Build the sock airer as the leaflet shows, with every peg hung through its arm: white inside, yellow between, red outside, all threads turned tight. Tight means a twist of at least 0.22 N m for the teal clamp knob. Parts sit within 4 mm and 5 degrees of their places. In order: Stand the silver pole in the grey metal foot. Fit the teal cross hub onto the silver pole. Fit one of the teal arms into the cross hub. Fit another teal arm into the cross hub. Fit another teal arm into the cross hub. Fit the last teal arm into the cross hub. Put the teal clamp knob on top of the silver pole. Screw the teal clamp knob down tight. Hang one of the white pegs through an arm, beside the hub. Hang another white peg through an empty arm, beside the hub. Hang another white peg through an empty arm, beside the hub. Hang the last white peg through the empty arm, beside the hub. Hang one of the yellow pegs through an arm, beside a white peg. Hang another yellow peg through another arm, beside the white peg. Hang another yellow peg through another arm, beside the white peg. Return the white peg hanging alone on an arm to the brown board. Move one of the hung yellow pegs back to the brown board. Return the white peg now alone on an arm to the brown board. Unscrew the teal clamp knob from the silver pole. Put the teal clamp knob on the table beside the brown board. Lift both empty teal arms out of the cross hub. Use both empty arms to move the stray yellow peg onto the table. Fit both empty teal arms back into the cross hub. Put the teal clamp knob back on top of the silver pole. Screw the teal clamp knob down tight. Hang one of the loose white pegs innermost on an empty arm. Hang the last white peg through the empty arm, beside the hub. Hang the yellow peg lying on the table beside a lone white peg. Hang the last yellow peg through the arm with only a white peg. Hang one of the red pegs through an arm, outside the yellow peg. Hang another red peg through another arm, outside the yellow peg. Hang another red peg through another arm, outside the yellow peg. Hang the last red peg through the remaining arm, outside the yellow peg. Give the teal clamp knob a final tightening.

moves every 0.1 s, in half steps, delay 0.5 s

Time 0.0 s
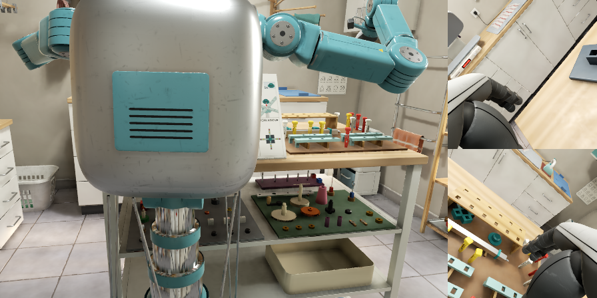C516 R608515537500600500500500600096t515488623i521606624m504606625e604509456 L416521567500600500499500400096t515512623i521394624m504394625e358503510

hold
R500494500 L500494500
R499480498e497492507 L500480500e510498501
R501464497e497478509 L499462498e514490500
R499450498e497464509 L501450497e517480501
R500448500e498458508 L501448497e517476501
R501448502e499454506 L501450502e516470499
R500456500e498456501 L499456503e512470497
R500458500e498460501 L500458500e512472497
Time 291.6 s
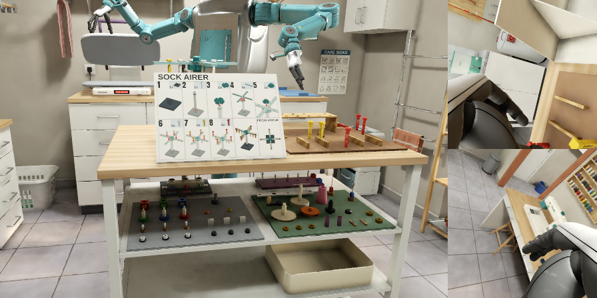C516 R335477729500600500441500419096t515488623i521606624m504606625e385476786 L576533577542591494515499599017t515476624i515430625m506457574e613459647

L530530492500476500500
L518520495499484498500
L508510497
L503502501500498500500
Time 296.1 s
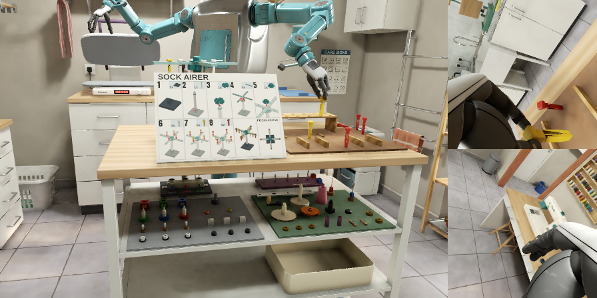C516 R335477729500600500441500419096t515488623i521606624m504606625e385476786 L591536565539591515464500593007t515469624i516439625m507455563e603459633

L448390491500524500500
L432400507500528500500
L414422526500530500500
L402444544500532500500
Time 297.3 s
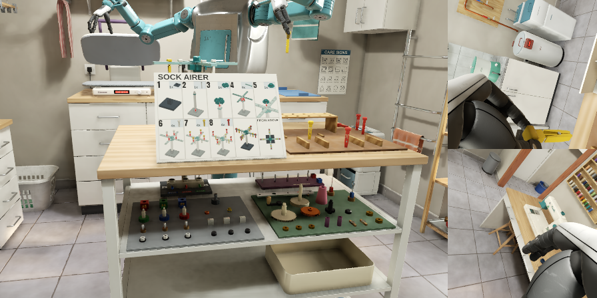C516 R335477729500600500441500419096t515488623i521606624m504606625e385476786 L552481570541591491519501598007t515469624i516439625m507455562e601452631

L395496570503530501500
L394494568501530502500
L394494568501530502500e416466467
L396494567501530502500
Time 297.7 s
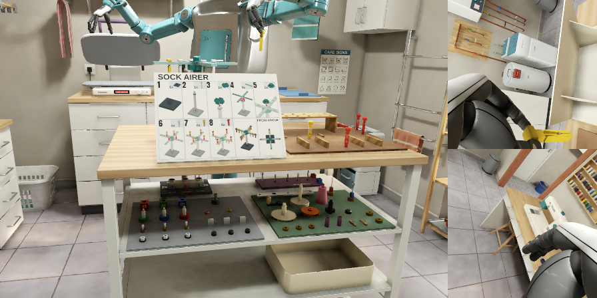C516 R335477729500600500441500419096t515488623i521606624m504606625e385477786 L530480584538591483540501592007t515469624i516439625m507455562e594449625

L397492569501530502500
L395494570501530502500
L396500572501530502500
L401506576501530502500e400480497
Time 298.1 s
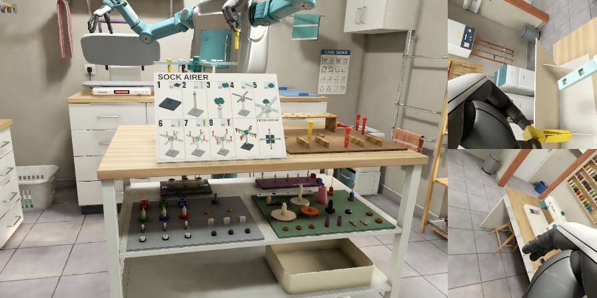C516 R335477729500600500441500419096t515488623i521606624m504606625e385476786 L507478598533591475559501581007t515469624i516439625m507455562e580444617

L409514580500530500500
L417522584500528500500
L431532584501526502500
L446536577501522502500
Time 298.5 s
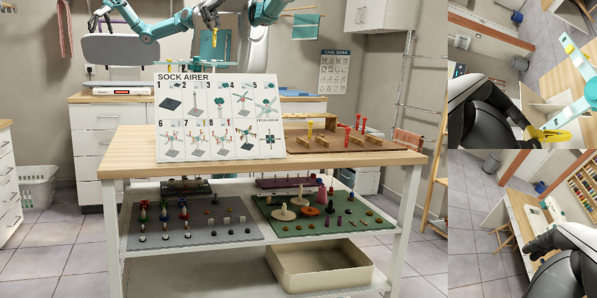C516 R335477729500600500441500419096t515488623i521606624m504606625e385476786 L485477613526591469575501566007t515469624i516439625m507455562e560438612

L461536564501516502500
L475532553501512502500
L486524536501508502500
L493516522500506500500
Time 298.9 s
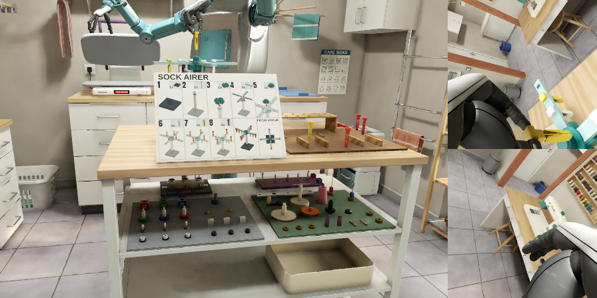C516 R335477729500600500441500419096t515488623i521606624m504606625e385476786 L466481630520591464587500549007t515469624i516439625m507455562e538435612

L498508511
hold
Lt502490498
hold
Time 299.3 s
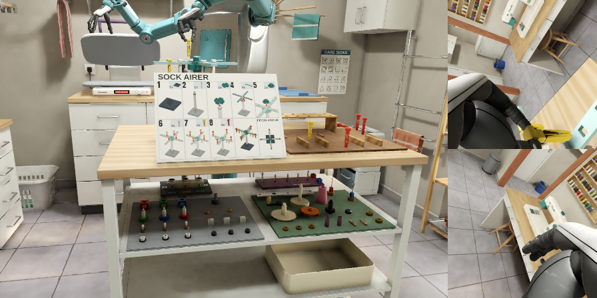C516 R335477729500600500441500419096t515488623i521606624m504606625e385476786 L458488642515591463592501539007t515469624i516439625m507455562e523438615

hold
L499506498498496501500
L497512499496492501500
L497516499e486498507
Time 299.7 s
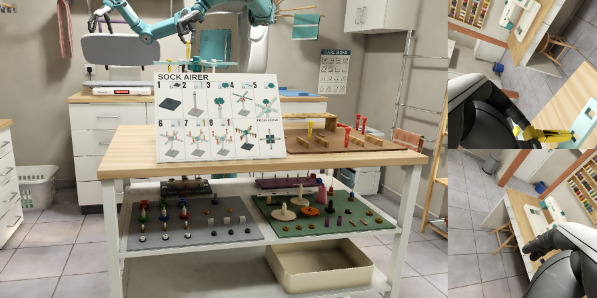C516 R335477729500600500441500419096t515488623i521606624m504606625e385476786 L458489644515591462593501538007t515469624i516439625m507455562e521439616

L500516500
L500512500500498500500
L502510499
L500508500
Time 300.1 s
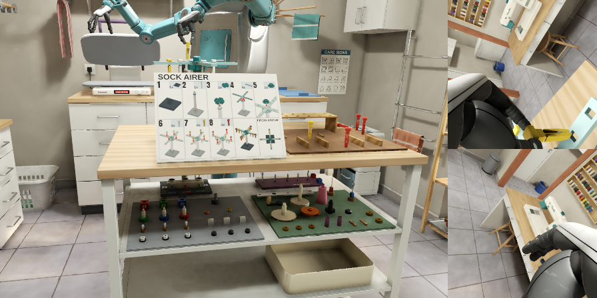C516 R335477729500600500441500419096t515488623i521606624m504606625e385476786 L458490644515591462592501539007t516469624i515439625m507455562e520439616

hold
hold
hold
hold
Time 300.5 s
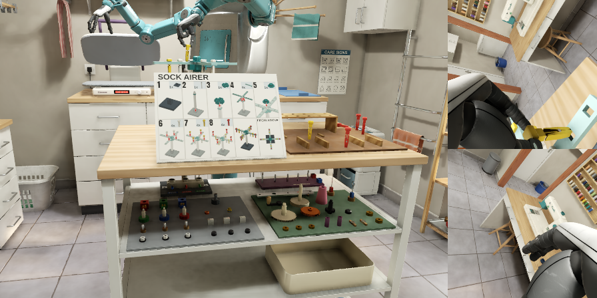C516 R335477729500600500441500419096t515488623i521606624m504606625e385476786 L458493644516591461591502542007t516469624i515439625m507455562e518440616

hold
hold
hold
hold
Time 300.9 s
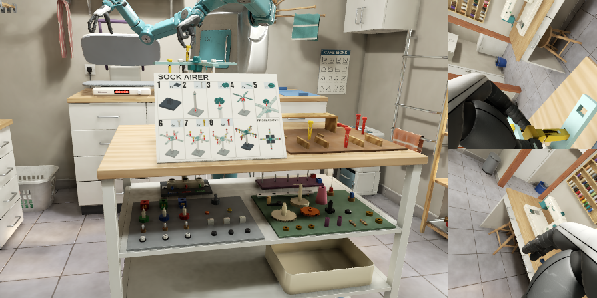C516 R335477729500600500441500419096t515488623i521606624m504606625e385476786 L458494644516591461591502542007t516469624i515439625m507455562e518440616

hold
L500512500
L500524500
L500540500
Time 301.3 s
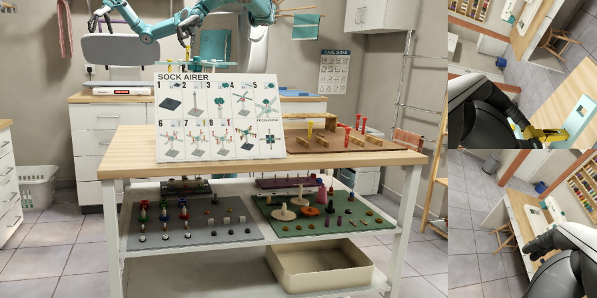C516 R335477729500600500441500419096t515488623i521606624m504606625e385476786 L458494644516591461591502542007t516469624i516439625m507455562e518440616

L499548498
L499546498
L501540497
L502530499
L500518500t500490497
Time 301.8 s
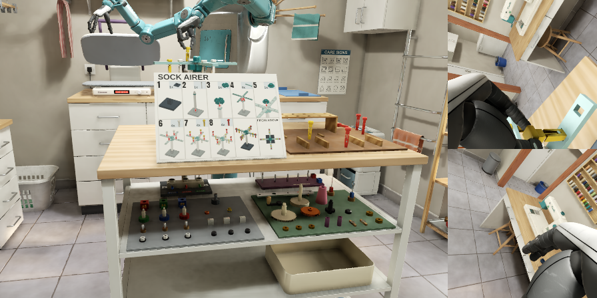C516 R335477729500600500441500419096t515488623i521606624m504606625e385476786 L458496644516591461591502542007t516469624i515439625m507455562e518442616

L500508500
hold
L500500500
hold
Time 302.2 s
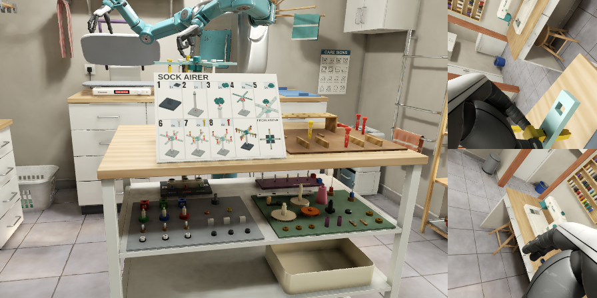C516 R335477729500600500441500419096t515488623i521606624m504606625e385476786 L457505644516591461591502542007t516469624i515439625m507455562e517448616

hold
Lt500495499i501505499
Lt501500500i500501500
Lt500501500i500499500
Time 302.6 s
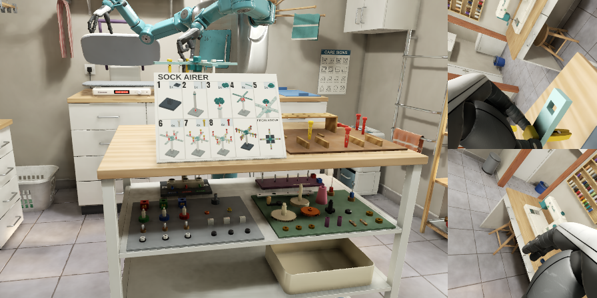C516 R335477729500600500441500419096t515488623i521606624m504606625e385476786 L457508644516591461591502542007t516469624i515439625m507455562e516449616

Lt500502500i500499500
Lt500502500i500498500
Lt500503500i500497500
Lt500505500i500494500m500501504
Lt499504500
Li500496500m500500506
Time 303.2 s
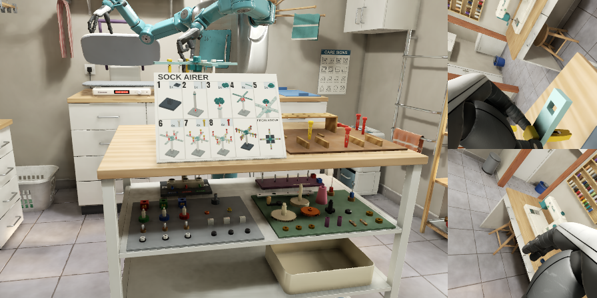C516 R335477729500600500441500419096t515488623i521606624m504606625e385476786 L457508644516591461591502542009t516471624i515438626m507455562e516449616

Lm499500506
Lm499500506
Lm500500505
Lm500500503
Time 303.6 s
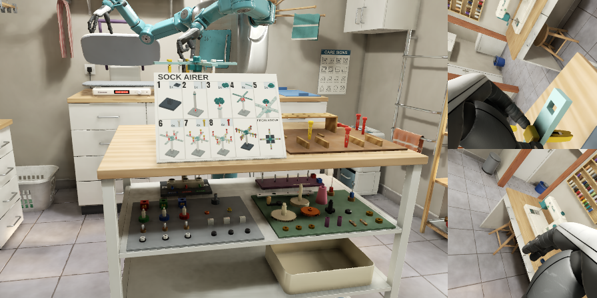C516 R335477729500600500441500419096t515488623i521606624m504606625e385476786 L457508644516591461591502542014t516474624i515435626m507455563e516449616

Lm500500502
hold
hold
L499484503
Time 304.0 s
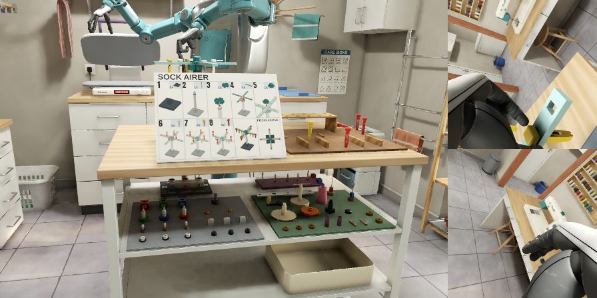C516 R335477729500600500441500419096t515488623i521606624m504606625e385476786 L457508644516591461591502542018t515476624i515430626m506456571e516449616

L500466500500498500500
L502444489500494500500e512462499
L510430472502488499500e530454492
L526430442503478501500e555460485
L543442416504468502500e577476478
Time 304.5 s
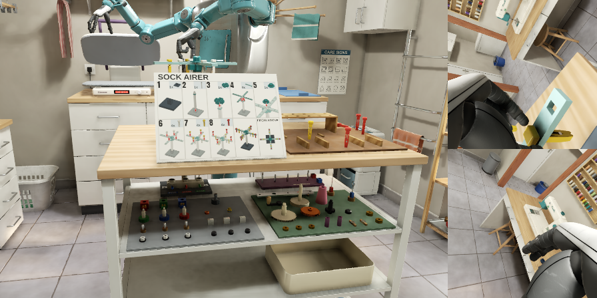C516 R335477729500600500441500419096t515488623i521606624m504606625e385476786 L457508644516591461591502542018t515476624i515430626m506456574e516449616

L558458403505460504500e589484479
L571472404506456506500
L582486411506454506500
L590494418506452506500
